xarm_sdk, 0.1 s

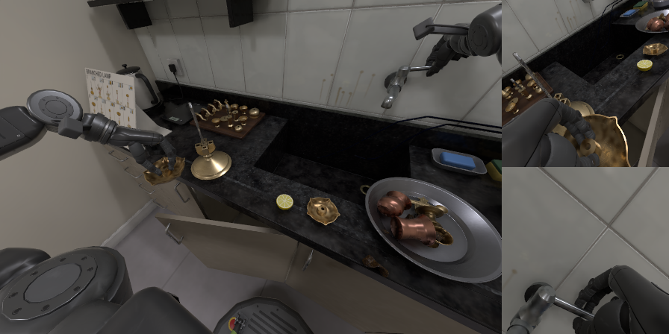R 822 -119 269, 50 0 -87, 87 -1 50, 9, tips 16 35 124, 24 59 125, 6 59 125, -10 40 66, -22 39 59. L 294 434 132, -9 -26 -96, -94 34 0, 16, tips 16 -31 124, 24 -61 125, 7 -62 125, -10 -43 56, -22 -42 51. Base. Head 30 38. Camera 148 46 447, 57 39 -72, 49 -87 -8
right.set_servo_cartesian([822.4, -118.6, 269.2, 150.1, -0.2, 89.4])
right.set_gripper_position(81)
right.move_thumb(15.5, 35.0, 124.3)
right.move_index(24.3, 58.8, 125.4)
right.move_middle(6.5, 59.4, 125.3)
right.move_ring(-9.5, 40.2, 66.0)
right.move_little(-21.6, 39.3, 59.3)
left.set_servo_cartesian([293.8, 434.2, 131.5, 180.0, -15.9, -109.7])
left.set_gripper_position(139)
left.move_thumb(15.7, -30.5, 124.3)
left.move_index(23.7, -60.8, 125.1)
left.move_middle(6.5, -61.8, 124.8)
left.move_ring(-9.9, -42.9, 56.2)
left.move_little(-21.7, -41.6, 51.1)
base.move(0.0, 0.0, 0.0)
head.move(30.0, 38.0)

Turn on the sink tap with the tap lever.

right.set_servo_cartesian([821.9, -118.6, 269.5, 150.1, -0.2, 89.4])
right.set_gripper_position(41)
right.move_thumb(14.5, 39.0, 124.3)
right.move_index(23.3, 58.8, 125.4)
right.move_middle(6.4, 59.5, 124.6)
right.move_ring(-9.5, 40.2, 66.1)
right.move_little(-21.4, 39.3, 59.5)
left.set_servo_cartesian([293.6, 434.4, 132.5, 180.1, -15.9, -109.7])
left.set_gripper_position(6)
left.move_thumb(17.7, -54.5, 115.3)
left.move_index(21.0, -46.4, 119.3)
left.move_middle(6.3, -50.9, 119.8)
left.move_ring(-10.0, -42.8, 55.9)
left.move_little(-21.4, -41.6, 51.0)
